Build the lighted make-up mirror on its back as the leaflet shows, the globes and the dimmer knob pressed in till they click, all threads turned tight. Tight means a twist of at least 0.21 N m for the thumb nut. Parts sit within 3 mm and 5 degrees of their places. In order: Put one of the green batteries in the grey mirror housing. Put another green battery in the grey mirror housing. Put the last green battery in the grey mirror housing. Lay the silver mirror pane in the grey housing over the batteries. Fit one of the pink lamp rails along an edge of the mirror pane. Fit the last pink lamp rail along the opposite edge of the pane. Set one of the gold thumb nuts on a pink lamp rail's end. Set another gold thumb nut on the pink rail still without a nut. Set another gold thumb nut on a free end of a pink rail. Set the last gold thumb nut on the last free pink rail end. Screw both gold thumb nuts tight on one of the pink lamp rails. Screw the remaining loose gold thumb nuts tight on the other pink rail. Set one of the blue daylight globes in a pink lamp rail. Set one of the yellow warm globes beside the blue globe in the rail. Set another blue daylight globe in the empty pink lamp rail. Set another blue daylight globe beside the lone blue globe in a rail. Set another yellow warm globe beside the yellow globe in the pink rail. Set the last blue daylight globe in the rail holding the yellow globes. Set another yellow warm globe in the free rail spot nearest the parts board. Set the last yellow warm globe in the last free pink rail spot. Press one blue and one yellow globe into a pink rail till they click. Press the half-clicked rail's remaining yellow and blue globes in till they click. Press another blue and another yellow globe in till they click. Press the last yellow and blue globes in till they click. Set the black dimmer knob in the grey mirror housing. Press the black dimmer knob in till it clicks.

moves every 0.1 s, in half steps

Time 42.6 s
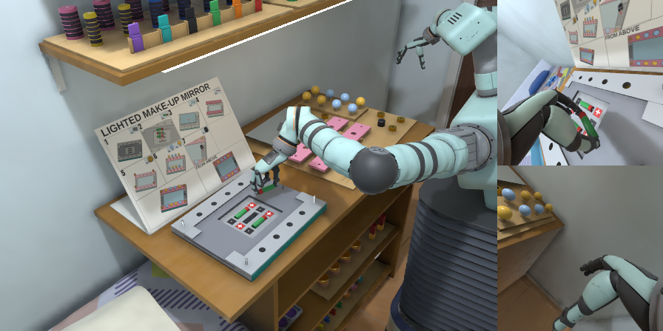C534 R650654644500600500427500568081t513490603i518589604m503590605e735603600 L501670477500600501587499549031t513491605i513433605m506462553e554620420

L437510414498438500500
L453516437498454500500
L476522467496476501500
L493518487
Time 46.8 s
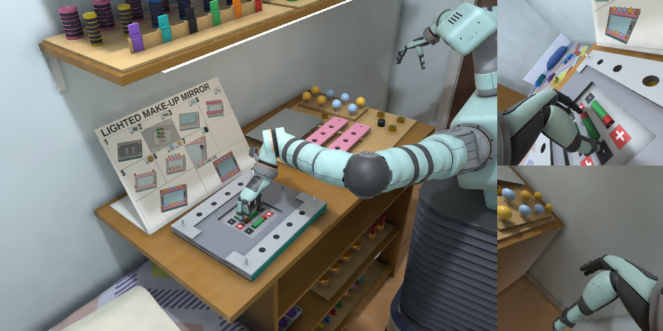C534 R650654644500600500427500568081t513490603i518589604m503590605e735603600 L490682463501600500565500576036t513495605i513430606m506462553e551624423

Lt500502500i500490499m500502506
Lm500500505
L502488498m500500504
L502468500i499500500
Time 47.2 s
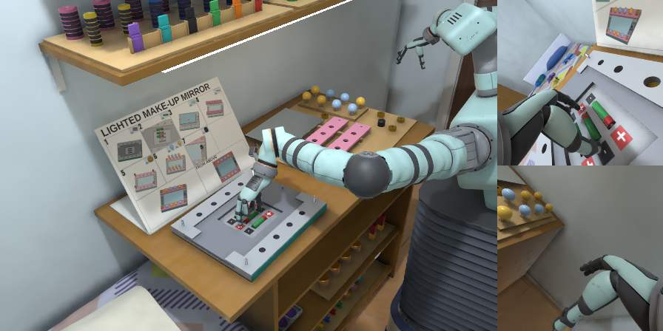C534 R650654644500600500427500568081t513490603i518589604m503590605e735603600 L490681463501600500565499576043t513497605i513420605m506464561e551624422

L502450500t500496500i500507501
L502440498t500491500i500512501m500500498
L502442500t500501500i500503501m500499501
L502452500t500503500i500499500
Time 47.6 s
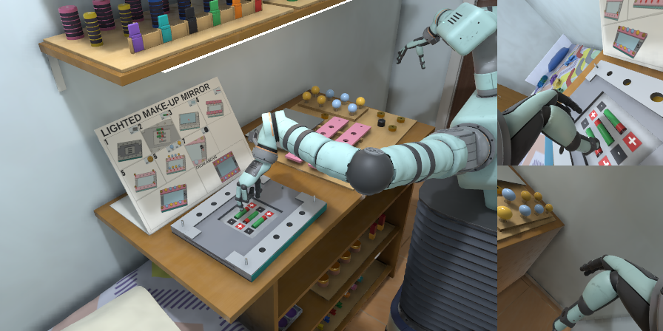C534 R650654644500600500427500568081t513490603i518589604m503590605e736603600 L490669463501600500565499576035t513493605i513427606m506464561e552621422

L502466500
L502482500
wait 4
Li500499500
Lt500503500i501495500m499500508
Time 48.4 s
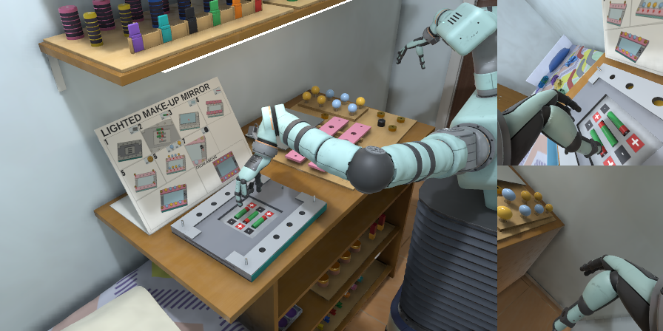C534 R650654644500600500427500568081t513490603i518589604m503590605e735603600 L490666463501600500565499576041t513497605i513425606m506463563e553620422

Lt500508500i503492500m498492527
Lt500510499i504491500m498467540
Lt500509499i504491499m499450534
Lt500507498i503494498m500454517
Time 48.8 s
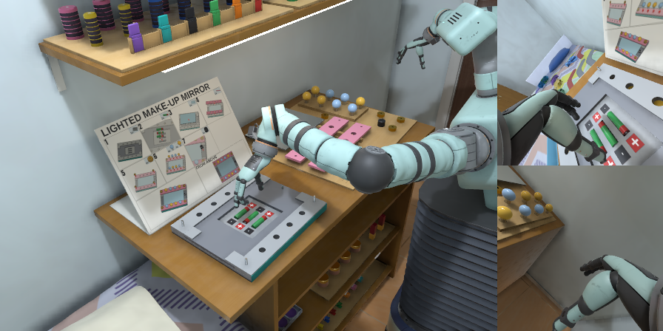C534 R650654644500600500427500568081t513490603i518589604m503590605e735603600 L490666463501600500565499576074t513508604i517413605m503428605e553620422

Lm500473503
Lm500489499
Lt500501500
hold
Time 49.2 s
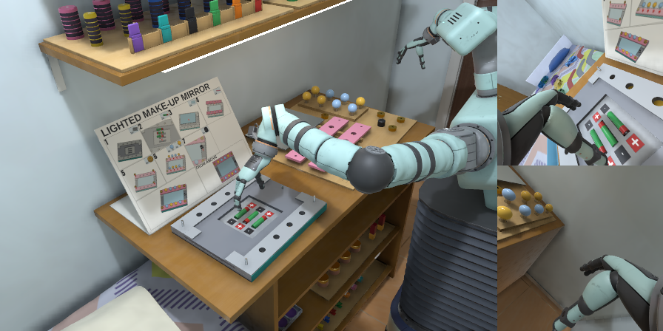C534 R650654644500600500427500568081t513490603i518589604m503590605e735603600 L490666463501600500565499576081t513511603i518414605m503410605e553620422

B501506503
B503519509
L497500495500500500500 B506533516
B508544522
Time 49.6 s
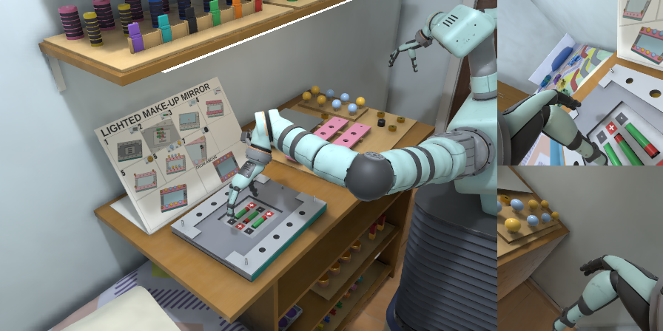C534 R637654637500600499424500565081t513490603i518589604m503590605e726603596 L484665450500600499563500578081t513511603i518414605m503410605e548620413

B509552526
L499500496 B509557528
B509557529
B509553527
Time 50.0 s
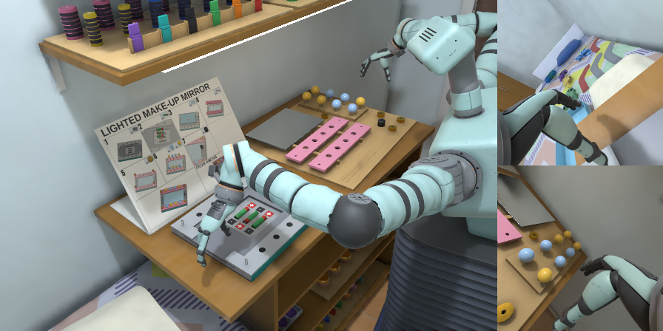C534 R609654617500600500420500560081t513490603i518589604m503590605e699603583 L471666420501600500556500583081t513511603i518414605m503410605e537620386

B508546523
B506536518
B504523512
B502509505
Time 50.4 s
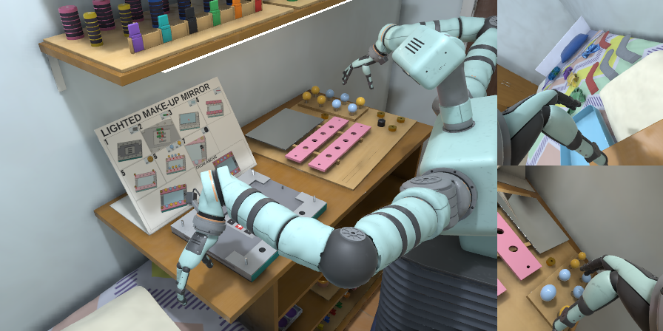C534 R588653601501600500416500555081t513490603i518589604m503590605e682603573 L462667395501600500551499586081t513511603i518414605m503410605e531620367

hold
hold
hold
hold
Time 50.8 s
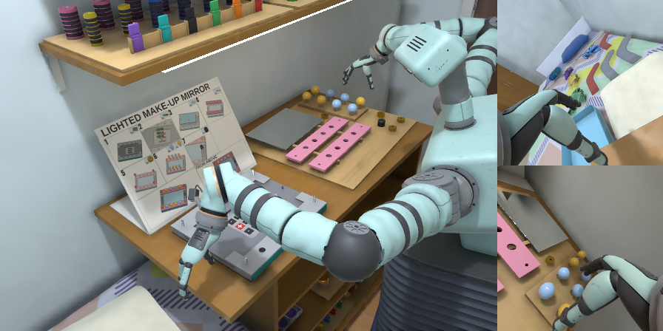C534 R590654602500600500416500555081t513490603i518589604m503590605e681603573 L463665397501600500552500586081t513511603i518414605m503410605e531620366

hold
hold
hold
hold
